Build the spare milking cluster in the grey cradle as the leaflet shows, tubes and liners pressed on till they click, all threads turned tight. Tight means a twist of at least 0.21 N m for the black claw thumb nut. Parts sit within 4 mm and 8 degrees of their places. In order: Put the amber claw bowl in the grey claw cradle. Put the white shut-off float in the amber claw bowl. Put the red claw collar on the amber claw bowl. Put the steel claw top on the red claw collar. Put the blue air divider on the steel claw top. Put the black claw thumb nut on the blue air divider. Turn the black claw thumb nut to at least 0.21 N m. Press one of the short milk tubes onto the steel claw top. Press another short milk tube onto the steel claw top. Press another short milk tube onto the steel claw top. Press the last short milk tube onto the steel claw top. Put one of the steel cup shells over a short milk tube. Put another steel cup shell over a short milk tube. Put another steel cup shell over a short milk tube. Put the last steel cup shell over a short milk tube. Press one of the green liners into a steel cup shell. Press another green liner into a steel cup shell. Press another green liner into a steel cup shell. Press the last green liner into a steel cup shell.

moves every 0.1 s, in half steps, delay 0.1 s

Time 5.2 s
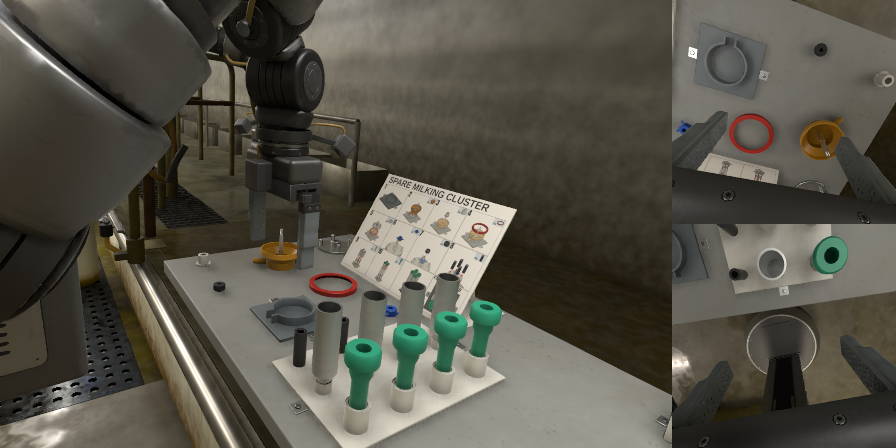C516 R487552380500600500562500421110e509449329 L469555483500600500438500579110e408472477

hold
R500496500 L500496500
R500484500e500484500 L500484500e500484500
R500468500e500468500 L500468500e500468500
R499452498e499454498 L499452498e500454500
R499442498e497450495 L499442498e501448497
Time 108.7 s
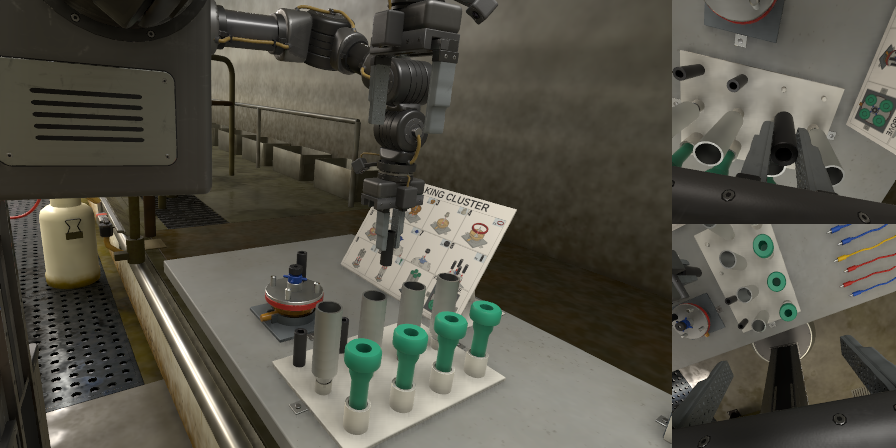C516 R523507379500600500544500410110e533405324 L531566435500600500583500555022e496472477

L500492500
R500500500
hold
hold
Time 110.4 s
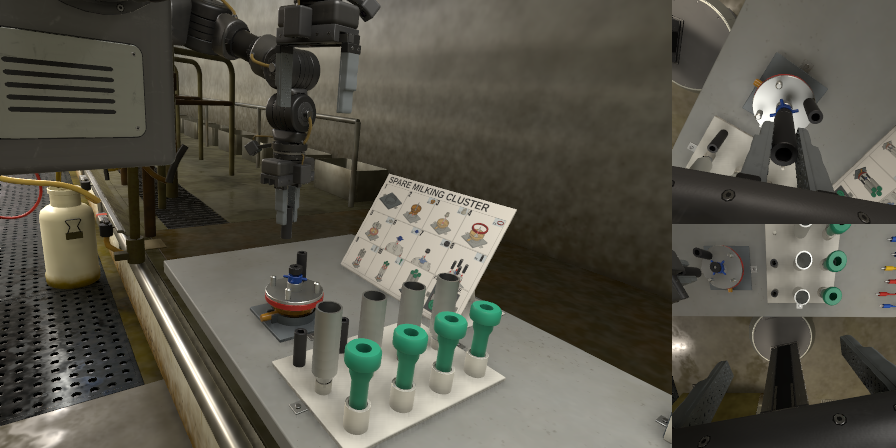C516 R492506402500600500575500434110e524403354 L478565457500600500556500583022e433471482

B482499548
B487500535
B492500522
L509500499
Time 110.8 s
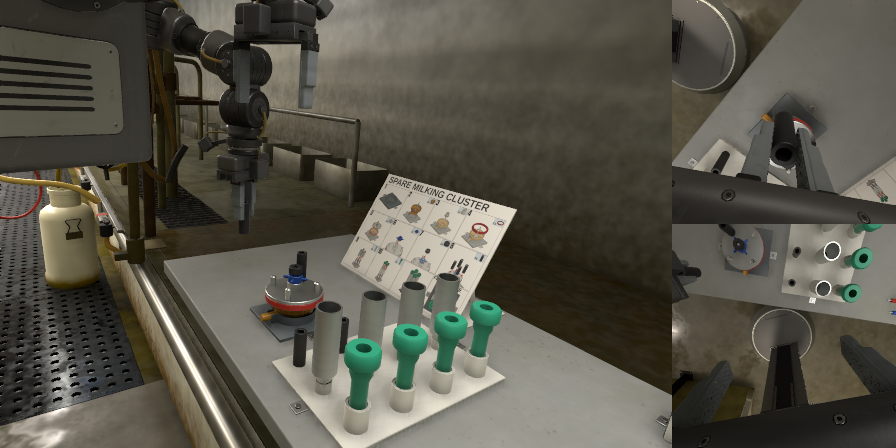C516 R479506406500600500583500444110e517403364 L458565458501600500545500590022e408471478

R507502500
hold
hold
hold
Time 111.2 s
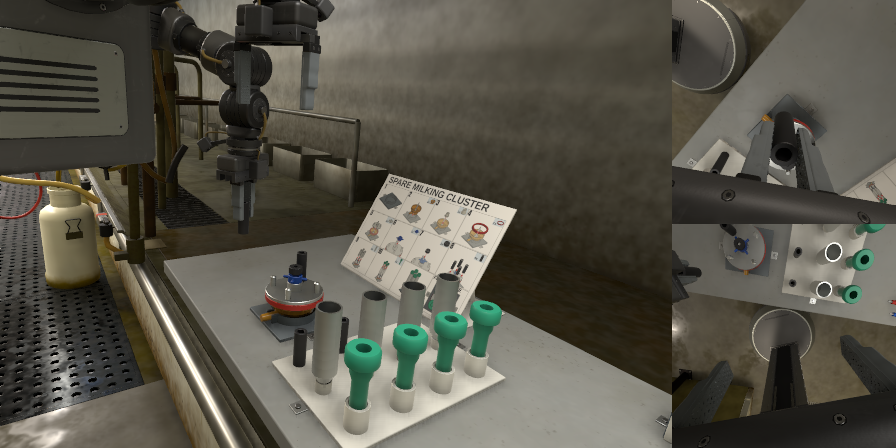C516 R480506406500600500583500445110e516403365 L459565458500600500544500590022e406471477

R496498498
hold
hold
hold
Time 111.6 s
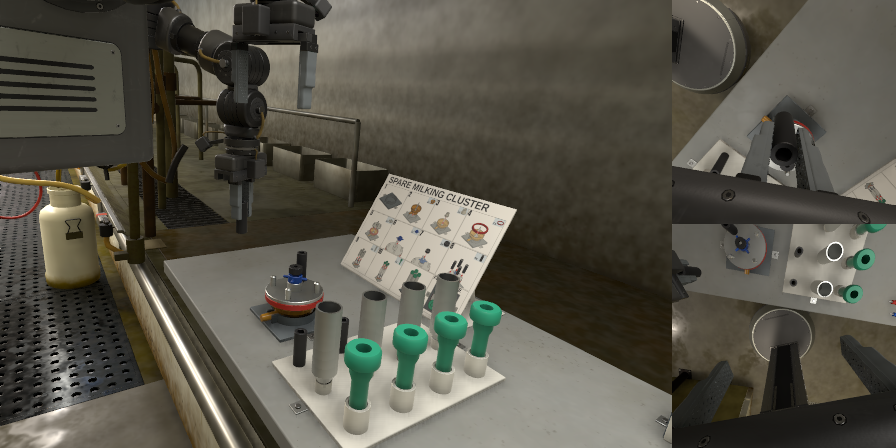C516 R479506406500600500583500445110e516403365 L458565459500600500544500590022e405471477

L519522497
L541544493500502500500
L563568490
L572576489502502499500
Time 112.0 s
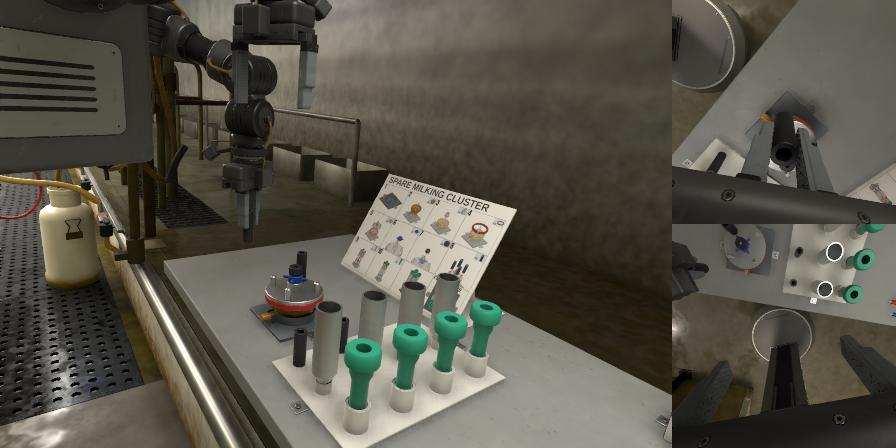C516 R479506406500600500583500445110e516403365 L463570458500600500544500590022e409474475

L569572489502502499500
L554558491
L532534494
L511514498
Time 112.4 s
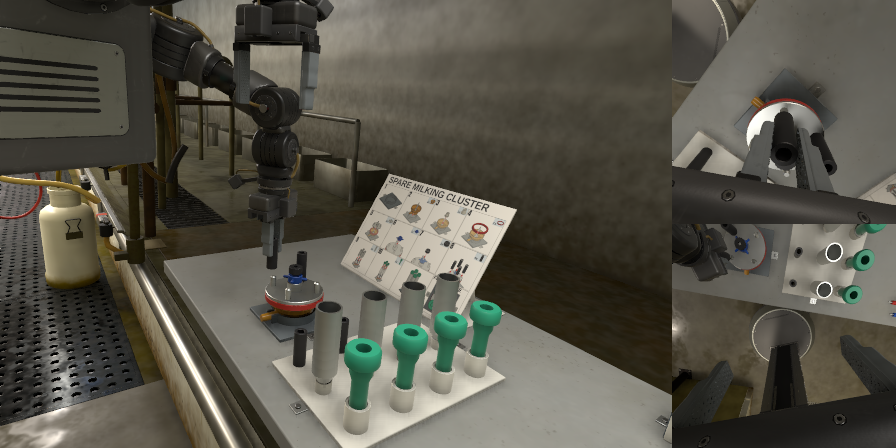C516 R479506406500600500583500445110e516403365 L476584456500600500545500589022e423486464

hold
hold
hold
L500506500
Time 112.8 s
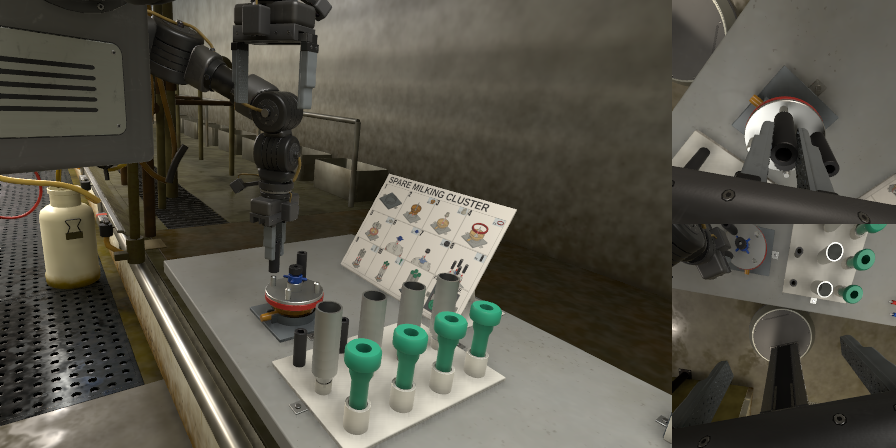C516 R479506406500600500583500445110e516403365 L476584456500600500545499589022e423486464

L500516500
L498526501
L498532501500502500500
L499534498
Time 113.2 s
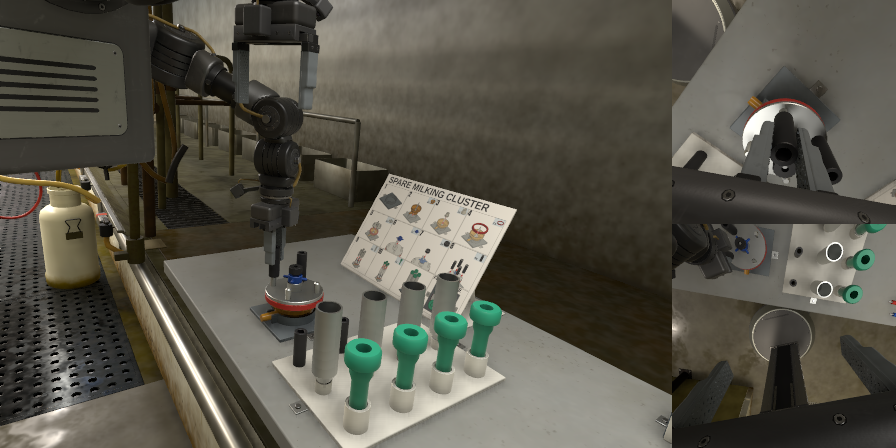C516 R479506406500600500583500445110e516403365 L476588456500600500545500589022e423488464

L499536498
L500534500
L500532500
L500530500
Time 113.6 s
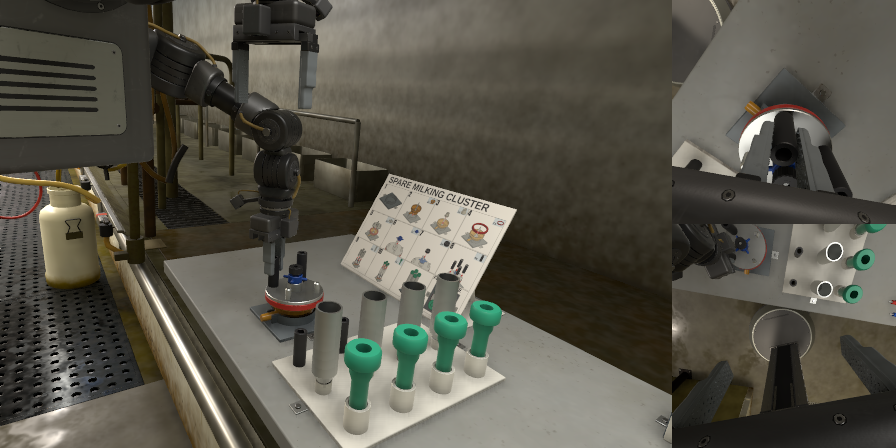C516 R479506406500600500583500445110e516403365 L476593456500600500546500589022e423492462

L500528500
L500518500499500503500e506502494
L500508500
L500504500
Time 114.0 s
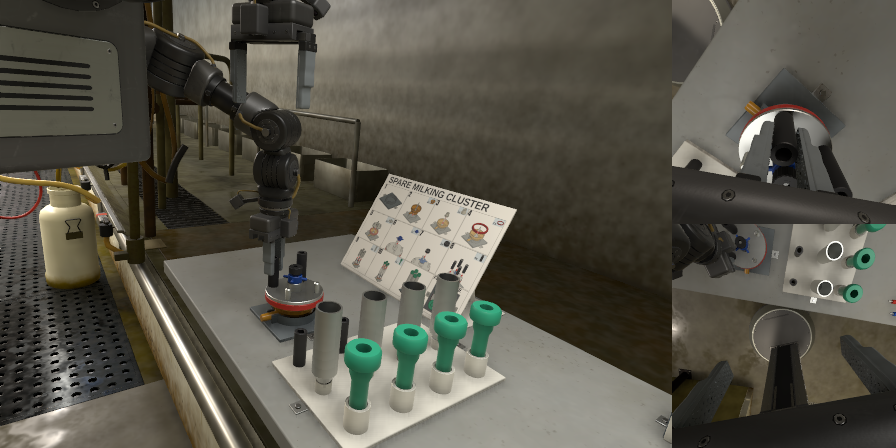C516 R479506406500600500583500445110e516403365 L476593456500600500546500589022e424492462

hold
hold
hold
hold
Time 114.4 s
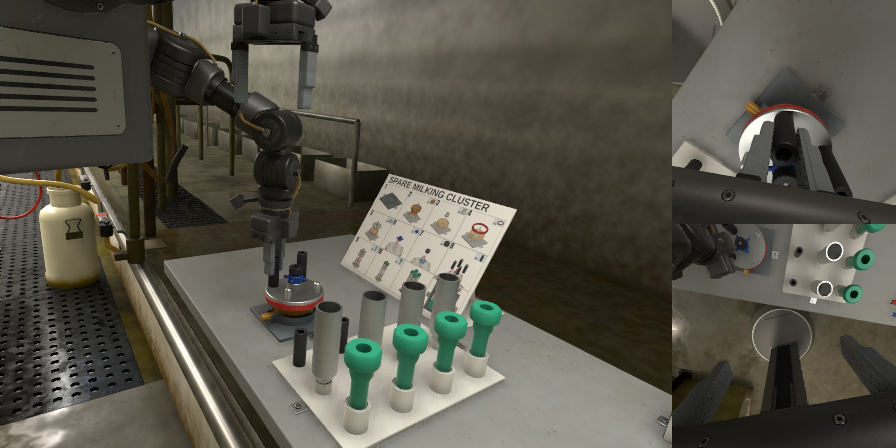C516 R479506406500600500583500445110e516403365 L476593456500600500546500589022e424491462

R510524505500512500460 L500504500500500500513
R518548510500526500460 L500502500
R525566513500536500460
R529570515500538500460 L500496500
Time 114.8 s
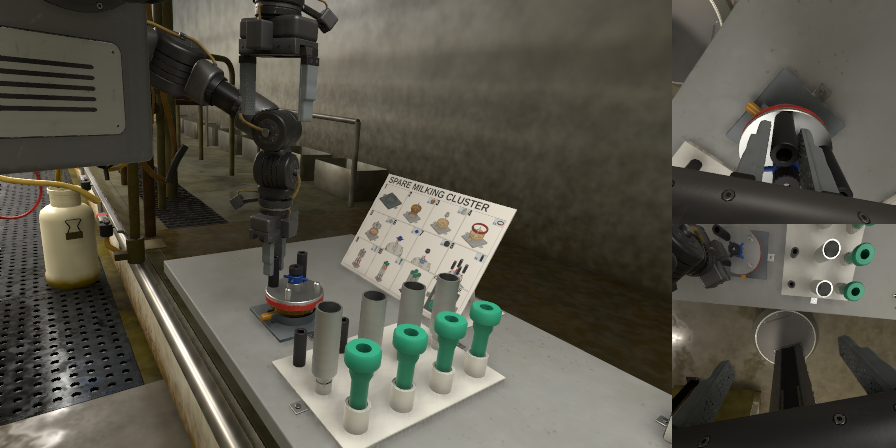C516 R481512407500600500577500436099e518406368 L476593456500600500546500589034e424491462

R528570513500540500460 L500478500
R526570511500540500460e518548536 L498456501
R526570511502540499472 L492432503
R526572511502540499500 L481414508
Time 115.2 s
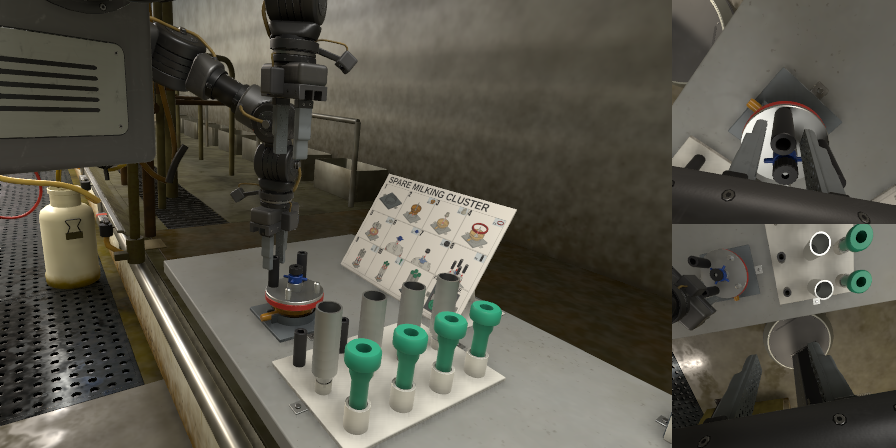C516 R487528410500600500554500416035e523418377 L475585456500600500546499589035e422486464

R525570513500538500500e538576530 L454424520
R528572513500538500500e541580526 L429444534
R526570514500538500500 L411466543
R526572514502540499500e531574518 L403476546498500501500
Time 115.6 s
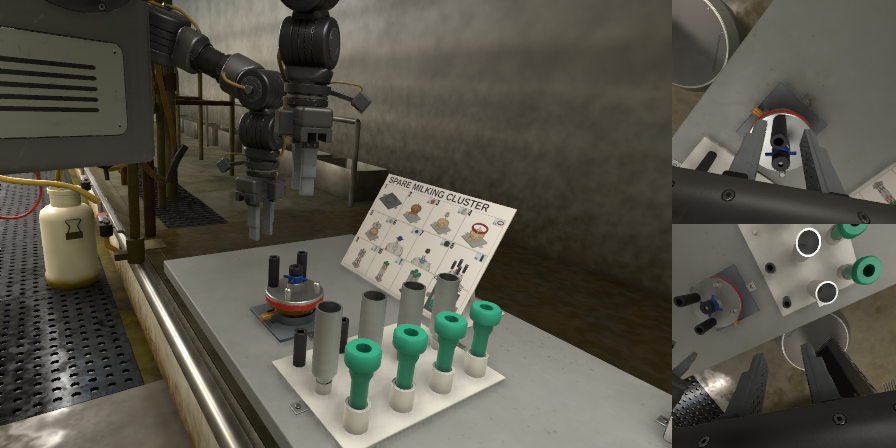C516 R492540412500600500533500406035e528429382 L466574461500600501546499589035e414479471

R526570514502540499500e535584513 L399482546e409476547
R526570511500540500500 L401484545e407474541
R526570511500540500500 L402484544
R528572513500538500500e522572505 L403484546
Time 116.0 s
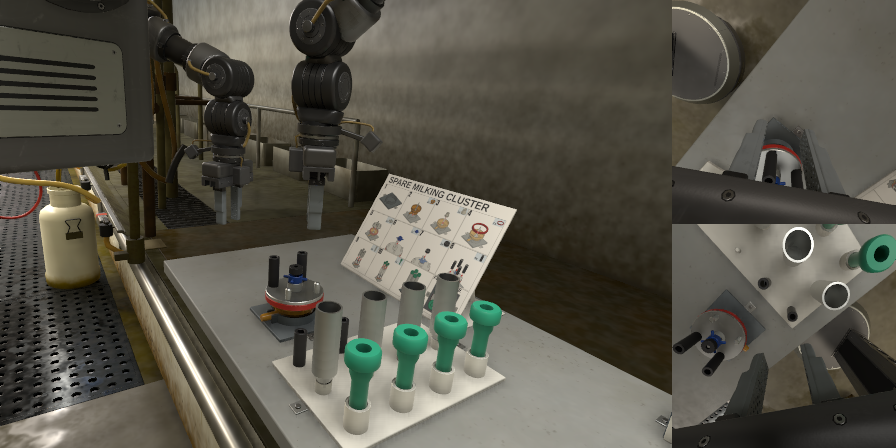C516 R497554415500600500506500400035e535444385 L446570470500600500546500589035e396473481

R528572513502538499500e526584500 L402484547
R528570513502540499500 L403484546
R526570511502540499500 L418486539
R526572511500540500500e516578495 L434488531
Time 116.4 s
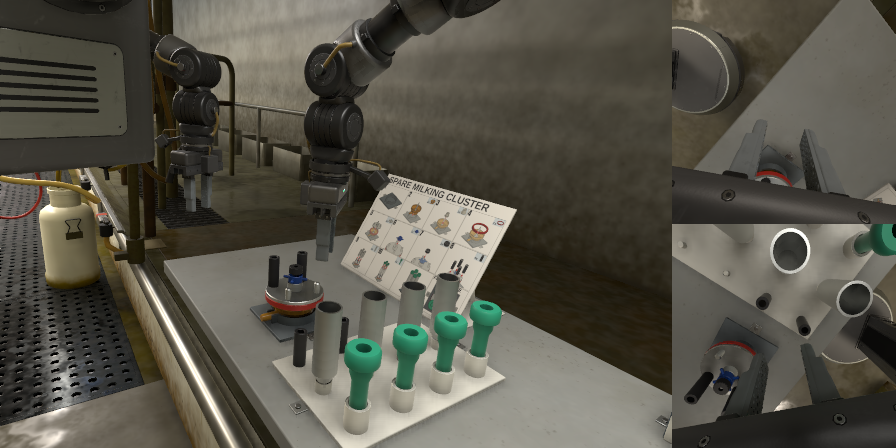C516 R503568418500600500479500402035e539460385 L427567479500600500546500589035e376470486

R526572511500540500500e516584492 L461492518
R529572512500538500500
R529570512502538499500
R528570513502538499500 L502500499
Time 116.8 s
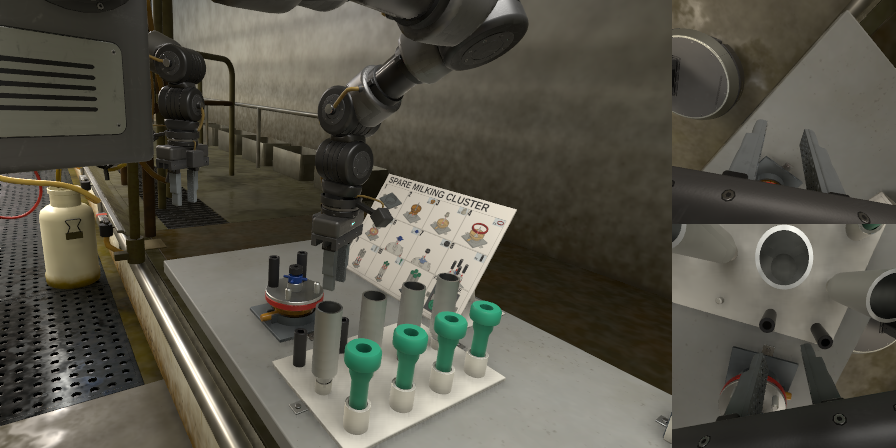C516 R508583420500600499454500411035e541475384 L420566482500600500546500589035e367469487

R525564513500536500500
R519556511500532500500
R512534507502520499500
hold
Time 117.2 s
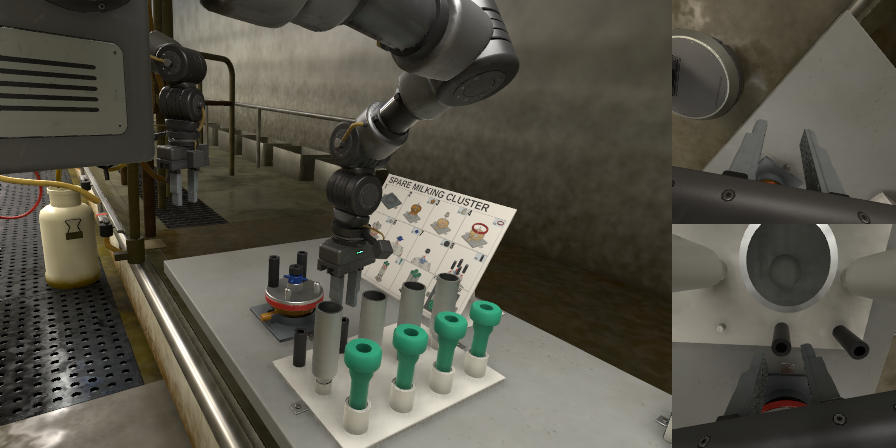C516 R513595422500600499434500425035e540486384 L421566482500600500546500589035e367469487

hold
R500500500
R500500500
R500514500
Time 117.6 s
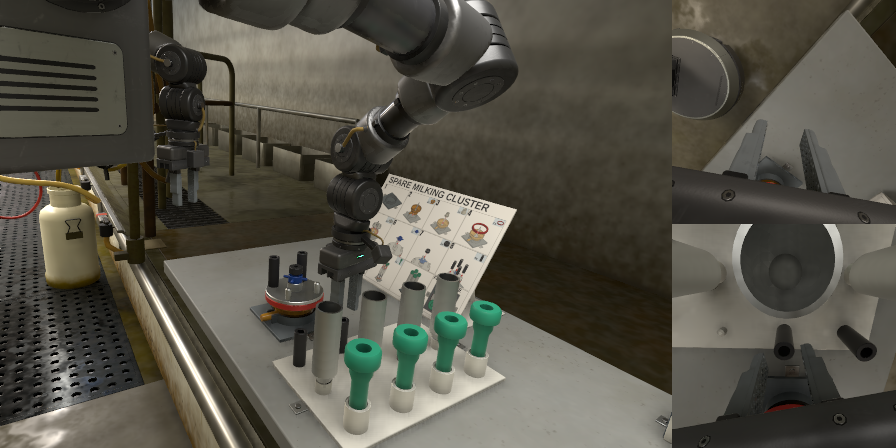C516 R513596422500600500433500426035e540487384 L421566482500600500546500589035e367469487

R498540501
R498560501
R500560500
R500544500
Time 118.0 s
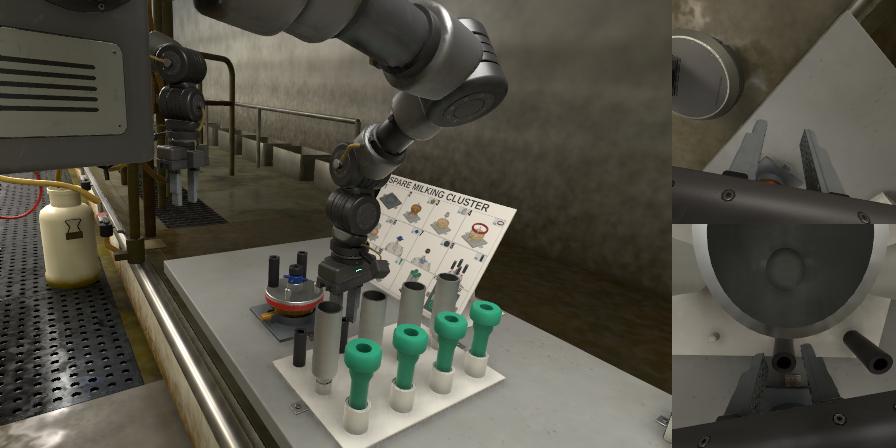C516 R513604423500600500433500426035e538492384 L421566482500600500546500589035e367469487

hold
hold
R500498500
hold
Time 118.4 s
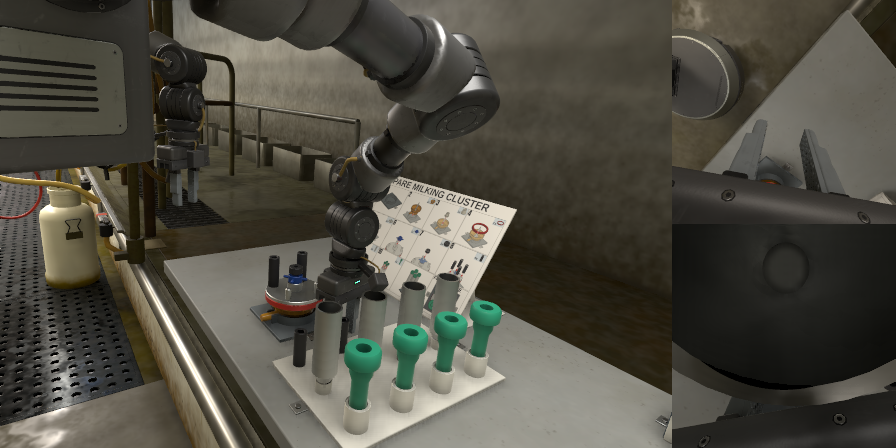C516 R513608422500600500433500426035e537496385 L421566482500600500546500589035e367469487

R500500500501500502474
hold
hold
R500500500
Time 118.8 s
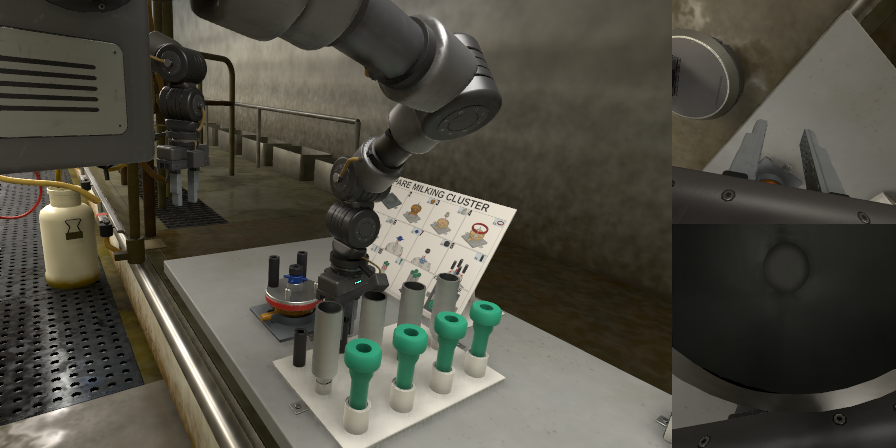C516 R513608423500600501433500426022e537496384 L421566482500600500546500589035e367469487

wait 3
R500498500
R500490500
R500468500
R499444506
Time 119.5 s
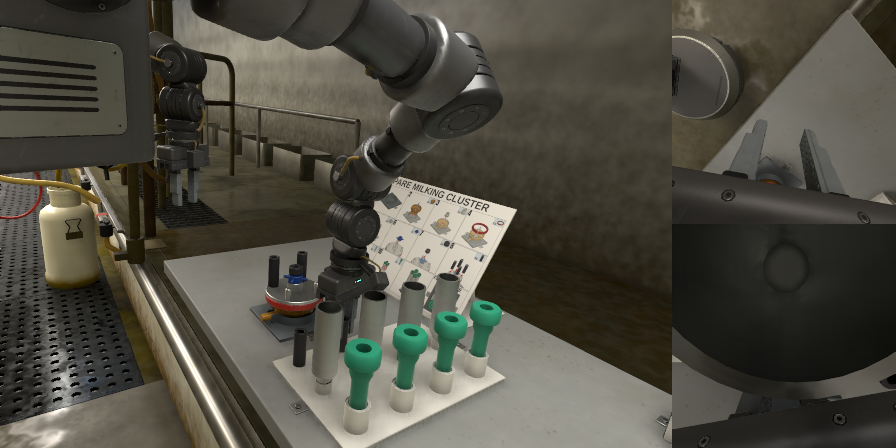C516 R513607423500600501433500426021e537496384 L421566482500600500546500589035e367469487

R487426525
R477420549
R465428571497500499500
R459438584
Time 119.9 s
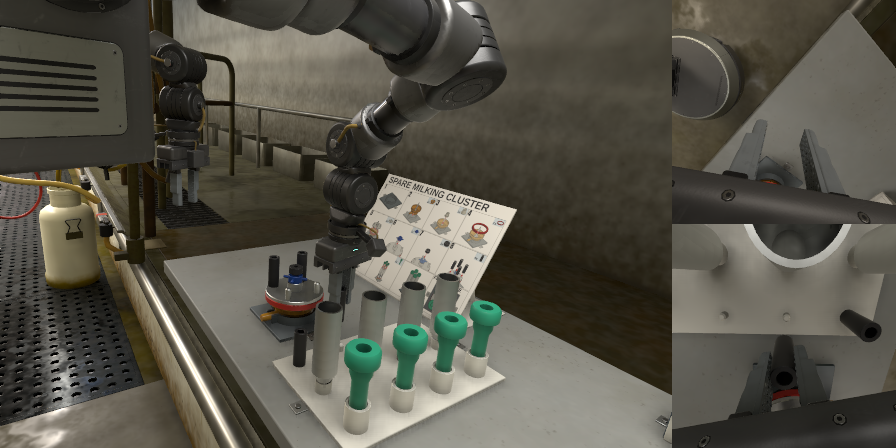C516 R510593429500600501433500426021e538487386 L421566482500600500546500589035e367469487

R453448590
R457454588
R465478571
R475500550
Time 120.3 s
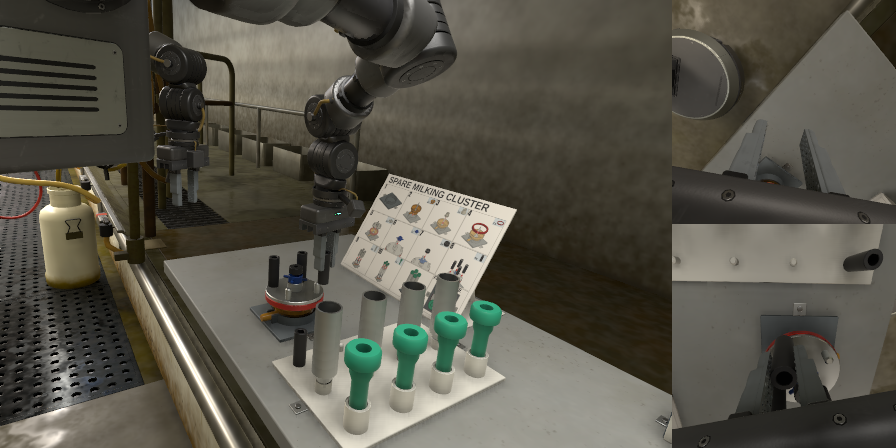C516 R502583446500600499433500426021e525481398 L420566482500600500546500589035e367469487

R486510526
hold
hold
hold
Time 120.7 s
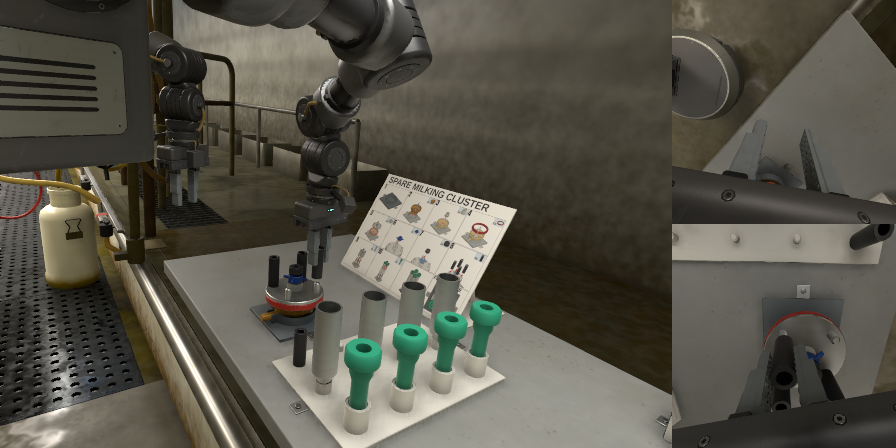C516 R499584451500600500433500426021e518483402 L421566482500600500546500589035e367469487

hold
hold
R501502502
R504506502
R503514501
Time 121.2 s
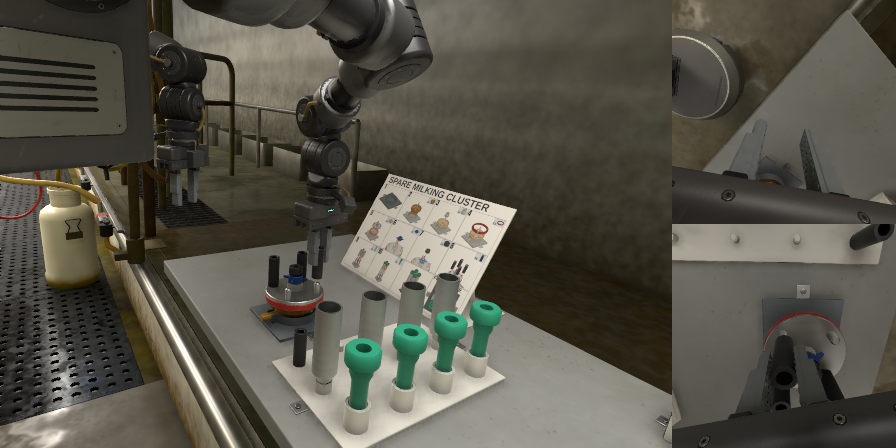C516 R499584451500600500433500426021e519483402 L421566482500600500546500589035e367469487

R503522501
R500528500502502499500
R500530500
R500532500
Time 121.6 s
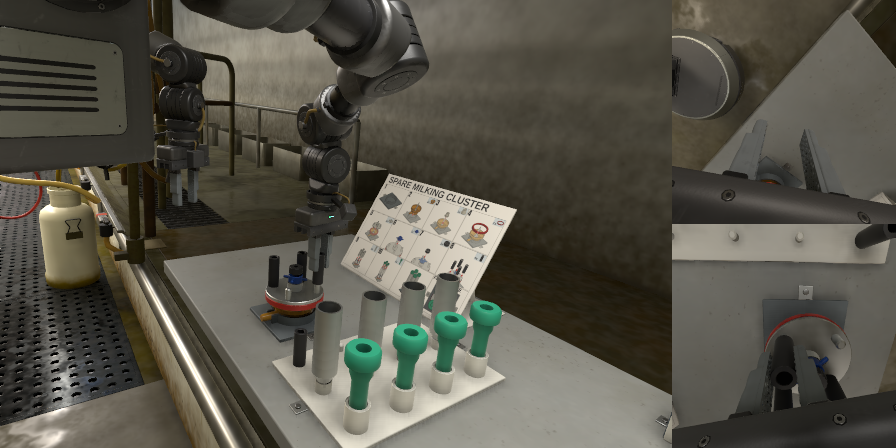C516 R500588451500600500433500426021e517486403 L421566482500600500546500589035e367469487

R500530500
R500528500
R500528500
R500528500
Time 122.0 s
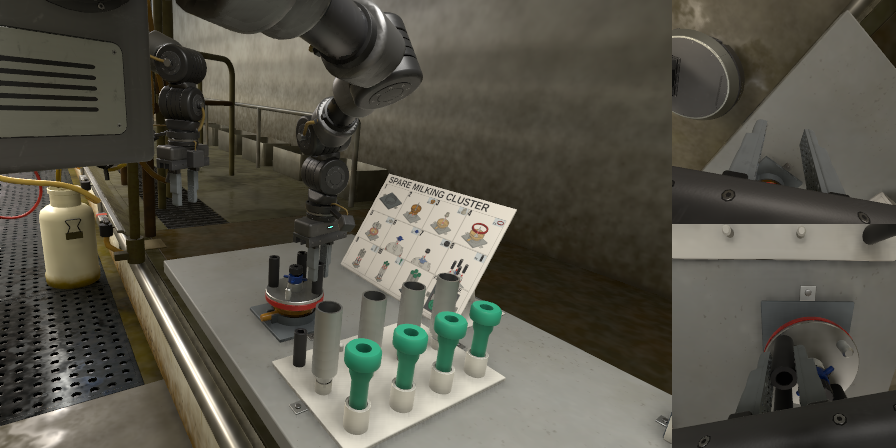C516 R500593451500600500432500426021e516489403 L420566482500600500546500589035e367469487

hold
R500518500500500500500
R500506500
R500504500
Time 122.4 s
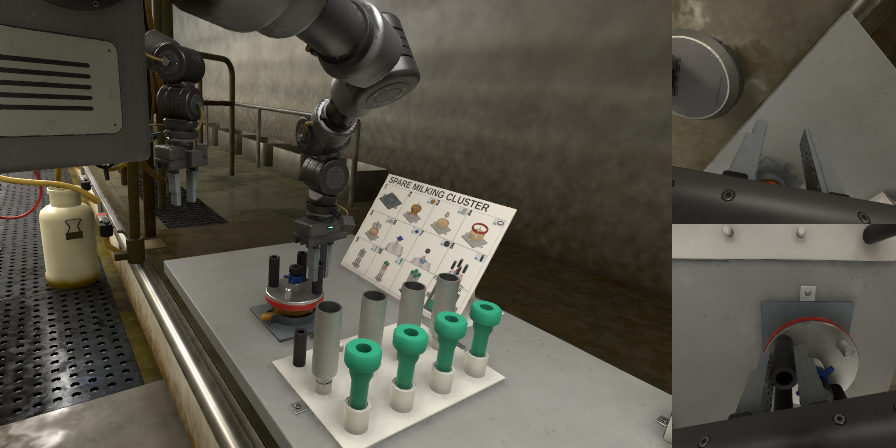C516 R500593451500600501432501426021e516489403 L420566482500600500546500589035e367469487

hold
hold
hold
hold
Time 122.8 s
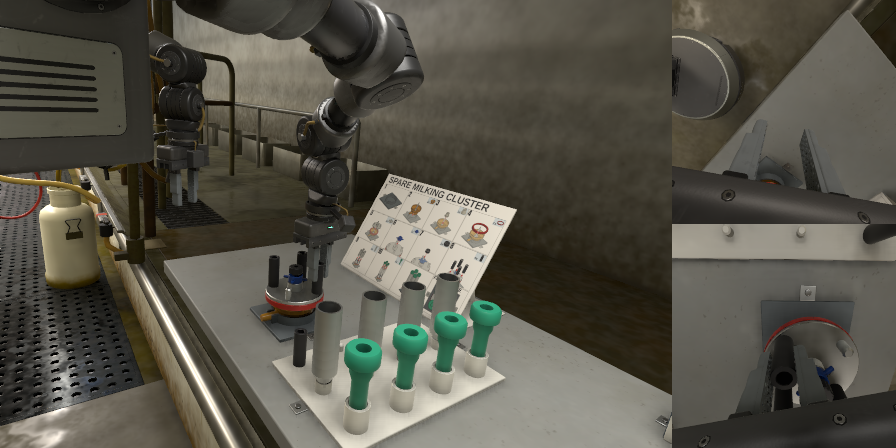C516 R500593451500600501432501426021e516489403 L420566482500600500546500589035e367469487

R500504500500500500514
R500502500
hold
R500494500
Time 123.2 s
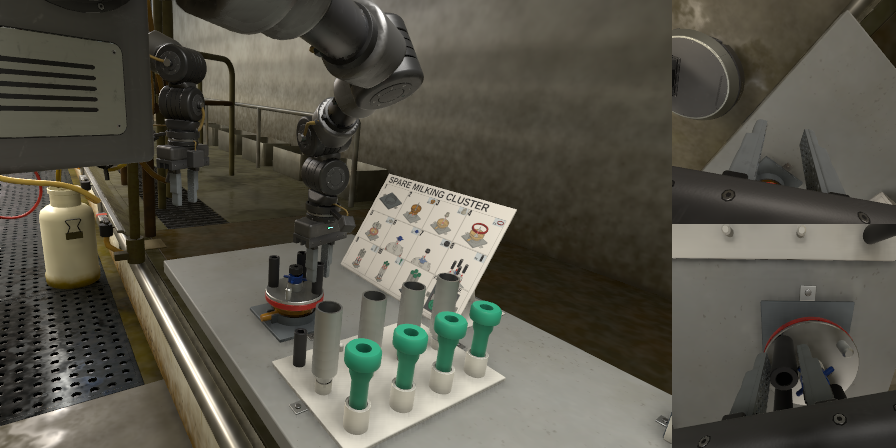C516 R500593451500600501433500426035e516489402 L421566482500600500546500589035e367469487

R500474500
R501450497
R497424485500504500500
R497412469500508500500
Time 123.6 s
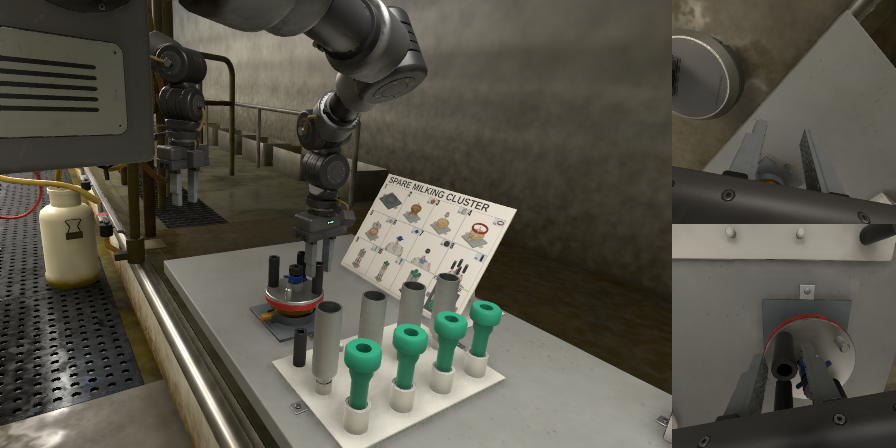C516 R500588451500600501432501426035e518486402 L421566482500600500546500589035e367469487

R494430435500512500500
R489466402498514501500
R487506387498516501500
R487534387498516501500
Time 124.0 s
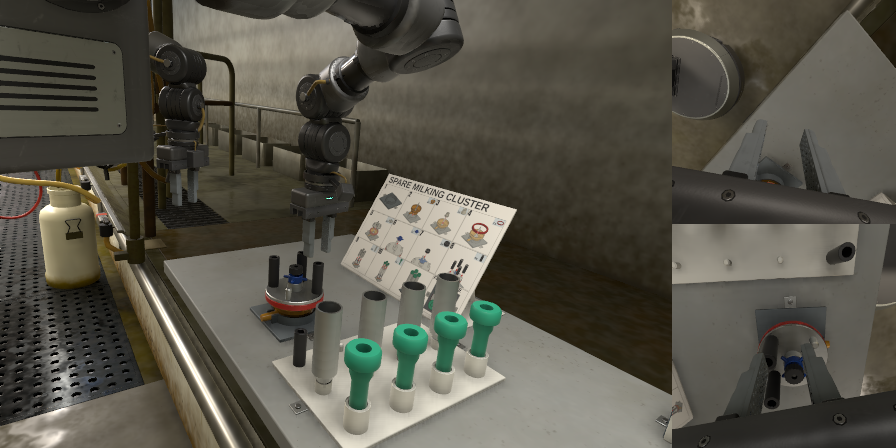C516 R498575440500600501427501431035e529477396 L420566482500600500546500589035e367469487

R488558396498516501500
R487572406498516501500
R488580419498516501500
R491582432498514501500
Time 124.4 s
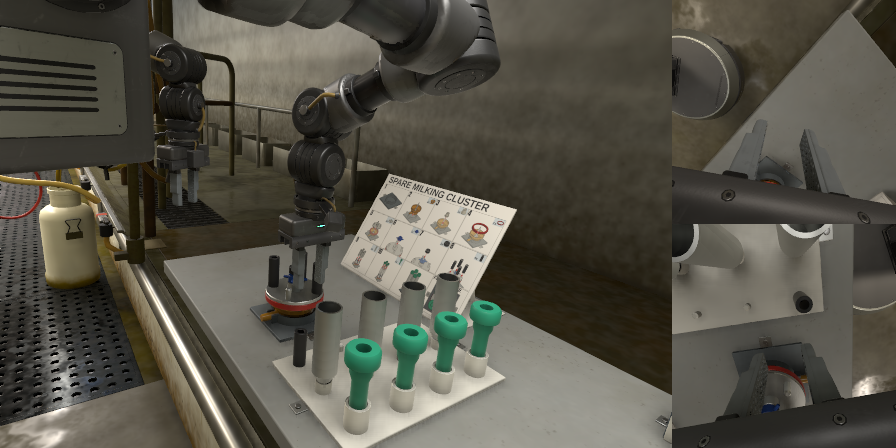C516 R496585420500600501420500440035e537485387 L421566482500600500546500589035e367469487

R496576457500510500500
R499570479500506500500
R500564496
R498556501
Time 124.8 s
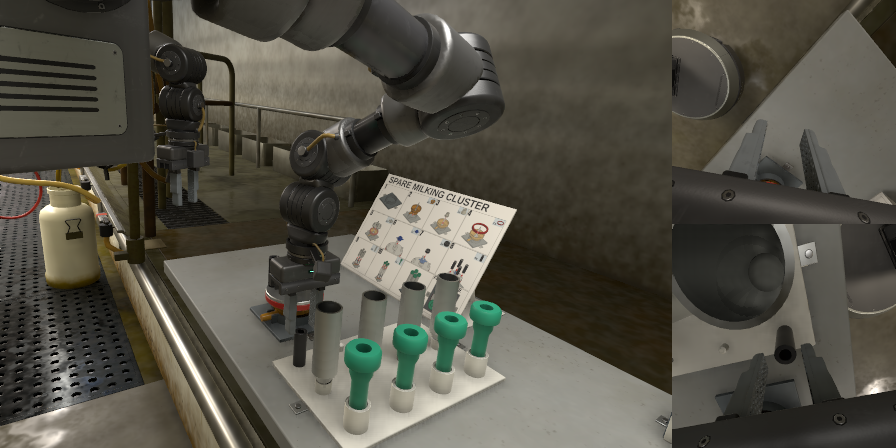C516 R495602410500600500416500446035e538500383 L421566482500600500546500589035e367469487

R498536501
hold
hold
hold
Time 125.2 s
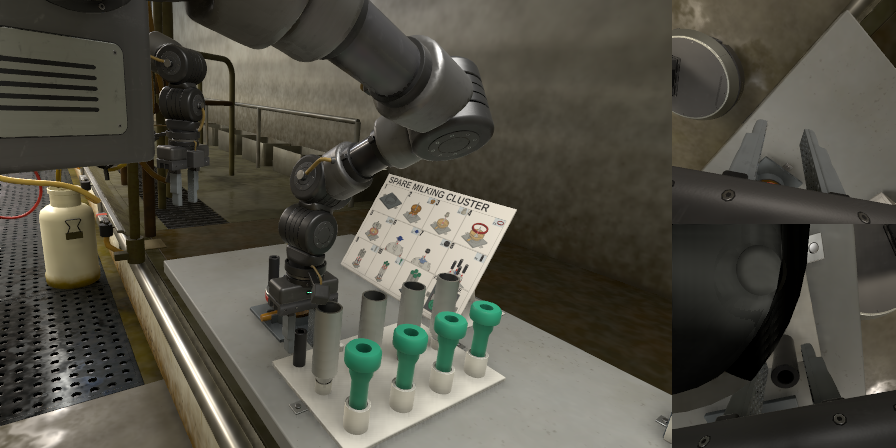C516 R495608410500600500416500446035e536503382 L421566482500600500546500589035e367469487

R500500500
R500500500500500500474
hold
R498500501
hold
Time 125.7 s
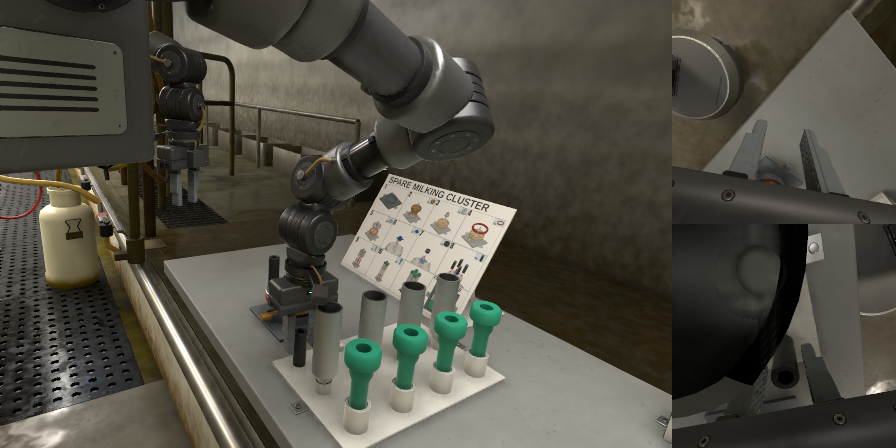C516 R495608410500600500416500446033e536503382 L421566482500600500546500589035e367469487

hold
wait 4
R499498498
R499490498
R500468500e504470509
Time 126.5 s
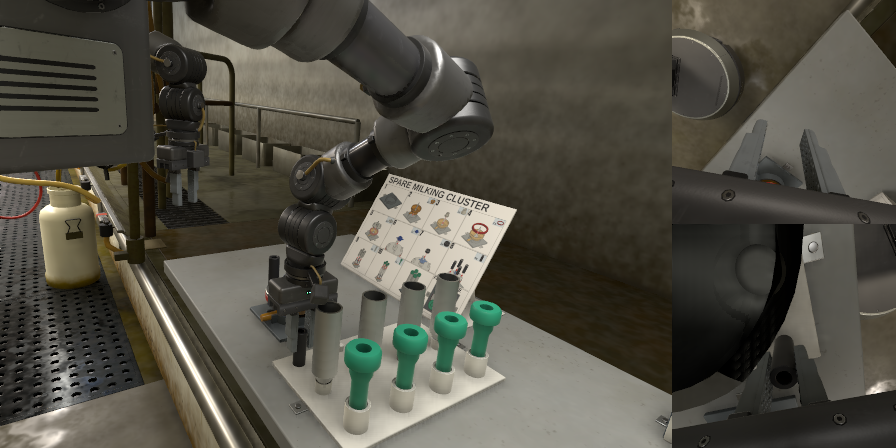C516 R494608410500600500416500446022e536503383 L421566482500600500546500589035e367469487

R500442507e506454513
R492424529
R484418556
R477428579
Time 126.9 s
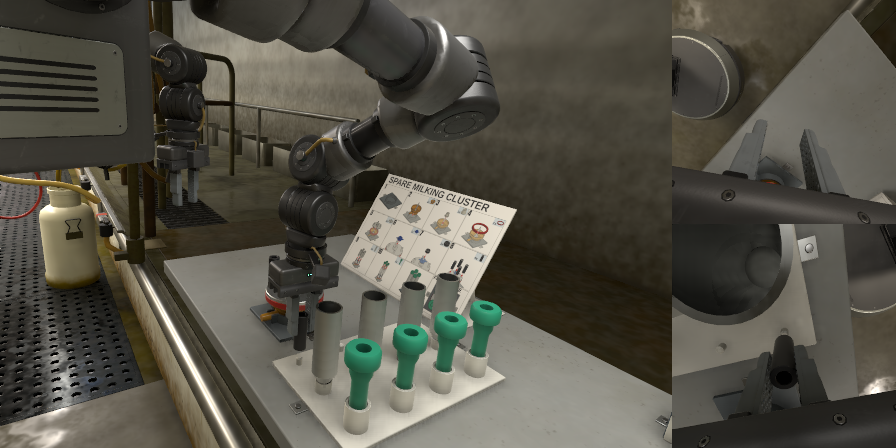C516 R493596414500600501416500446022e536493387 L421566482500600500546500589035e367469487

R473440594
R471448599
R472456597
R477478579
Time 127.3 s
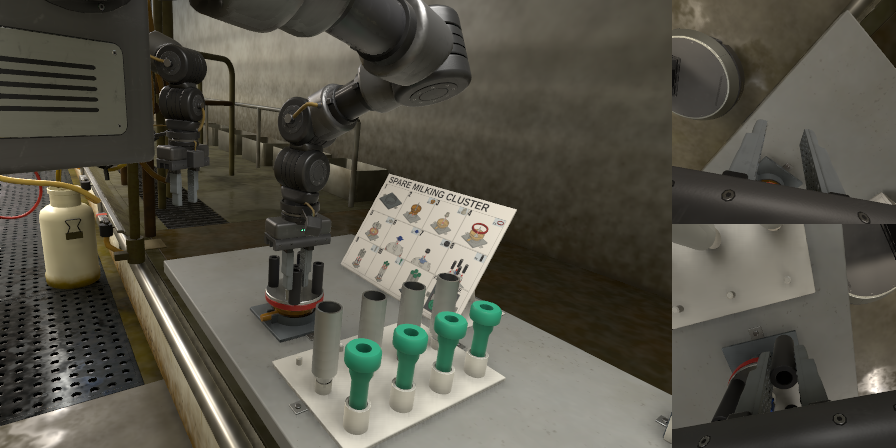C516 R489586430500600500416500446022e529486395 L421566482500600500546500589035e367469487

R484500556
R491508530
R498506511
hold
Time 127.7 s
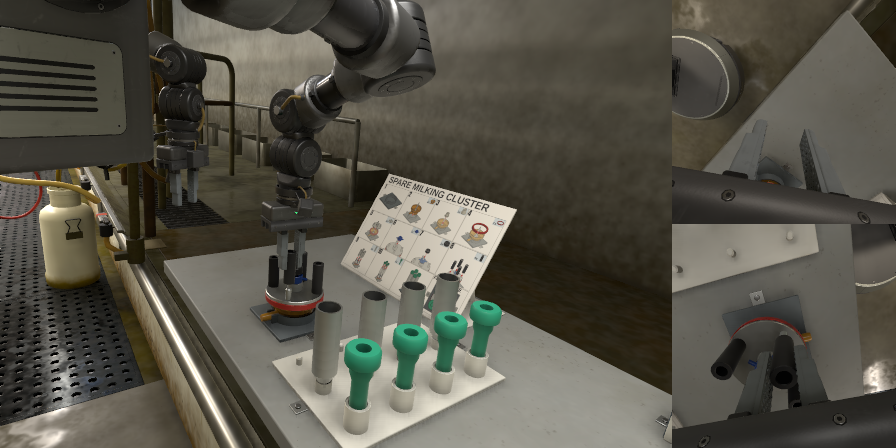C516 R485583442500600500416500446022e520485401 L420566482500600500546500589035e367469487

hold
hold
R500512500
R500524500
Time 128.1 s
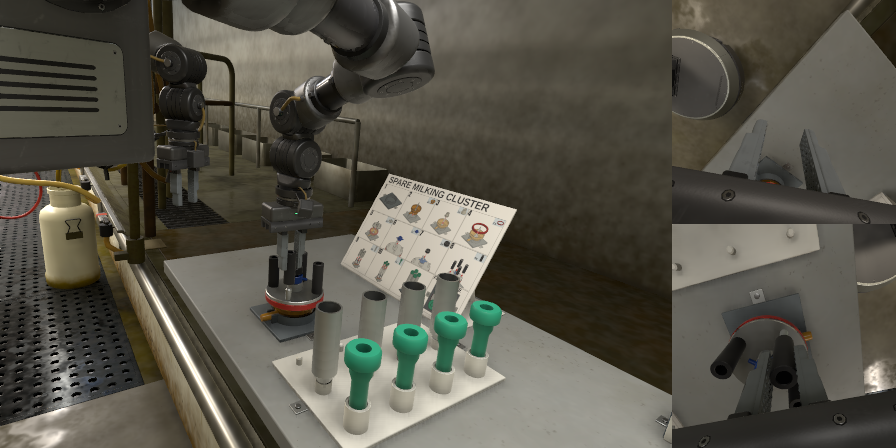C516 R486584442500600500416500446022e520485401 L421566482500600500546500589035e367469487

R500532500
R502532499
R502532499
R500530500
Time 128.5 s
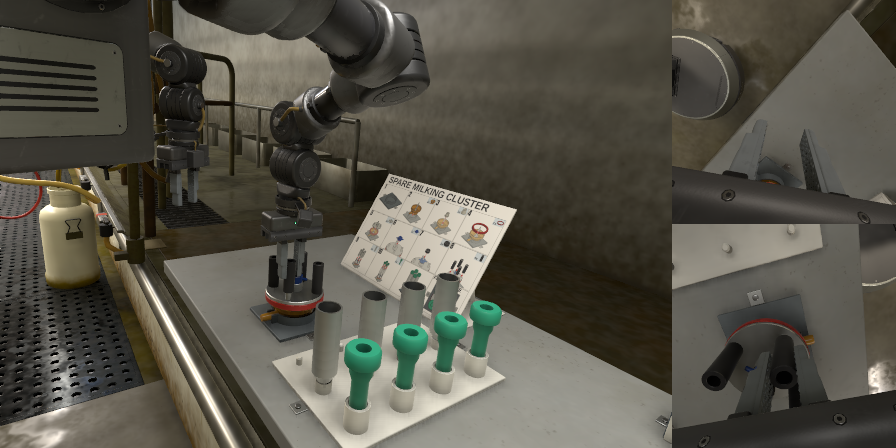C516 R486589442500600500416500446022e519489401 L421566482500600500546500589035e367469487

R500530500
R500530500
R500530500
R500528500500500500500
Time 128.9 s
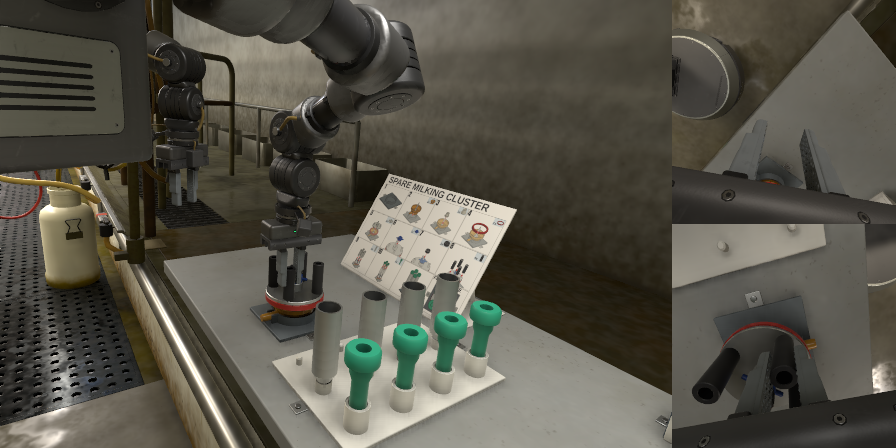C516 R486593442500600500416500446022e518492401 L420565482500600500546500589035e367469487

R500516500
R502506499
R500504500
hold
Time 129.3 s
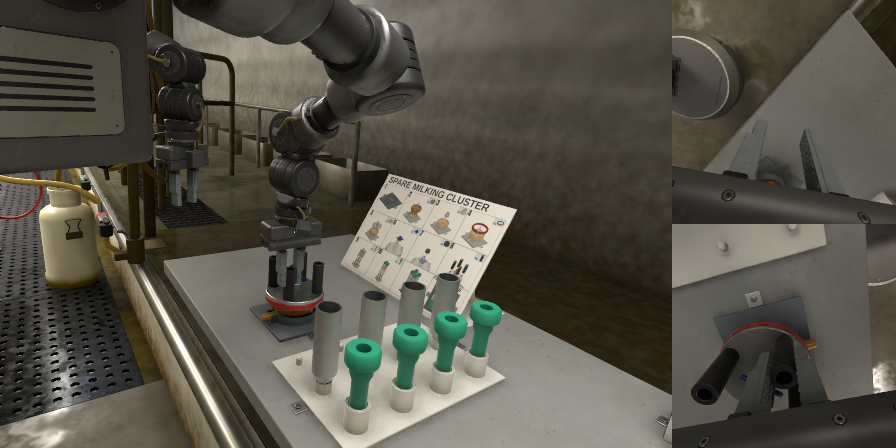C516 R486593442500600501416500446022e518492401 L420566482500600500546500589035e367469487

hold
hold
hold
R500504500500500500532
